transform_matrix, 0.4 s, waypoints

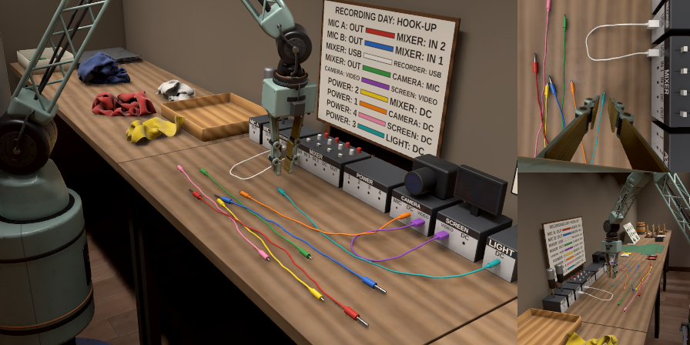R 677 -84 88, -1 11 -99, 100 7 0, 24. Base. Camera 106 -1404 686, 33 86 -40, 94 -35 1
matrix: -0.074 0.997 -0.008 0.677 0.991 0.074 0.107 -0.084 0.108 0.000 -0.994 0.088; gripper: 0.024
base: 0.000 0.000 0.000

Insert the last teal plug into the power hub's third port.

matrix: -0.073 0.997 -0.009 0.677 0.992 0.074 0.107 -0.092 0.108 -0.001 -0.994 0.026
base: 0.000 0.000 0.001
